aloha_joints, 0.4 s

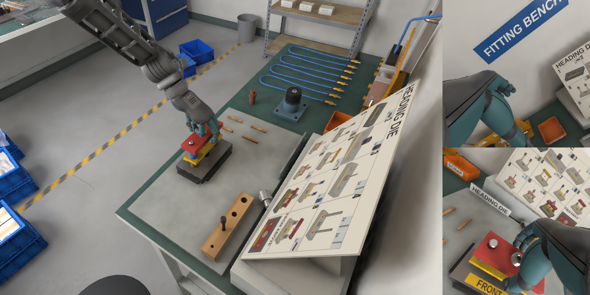R joints -8 92 -71 125 -40 -42 123, 210 -391 128, -1 -1 -100, 100 0 -1, 62, tips 15 8 124, 24 85 126, 6 86 125, -10 40 66. L joints 92 16 -85 112 57 -98 92, 456 -57 497, 0 0 -100, -100 0 0, 96, tips 15 12 123, 21 -106 124, 4 -106 125, -13 -107 122. Torso joints 626. Camera 571 -803 658, -39 55 -74, 83 56 -3
[1.601, 0.282, -1.480, 1.959, 0.988, -1.702, 1.611, 1.00, 0.015, 0.012, 0.123, 0.021, -0.106, 0.124, 0.004, -0.106, 0.125, -0.013, -0.107, 0.122, -0.138, 1.599, -1.233, 2.185, -0.690, -0.726, 2.139, 0.65, 0.015, 0.008, 0.124, 0.024, 0.085, 0.126, 0.006, 0.086, 0.125, -0.010, 0.040, 0.066, 0.626]

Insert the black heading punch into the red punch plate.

[1.603, 0.282, -1.478, 1.959, 0.991, -1.703, 1.610, 1.00, 0.015, 0.012, 0.123, 0.021, -0.106, 0.124, 0.004, -0.106, 0.125, -0.013, -0.107, 0.122, 0.130, 1.602, -1.496, 2.190, -0.688, -0.721, 2.130, 0.65, 0.015, 0.008, 0.124, 0.024, 0.085, 0.126, 0.006, 0.086, 0.125, -0.010, 0.040, 0.066, 0.624]
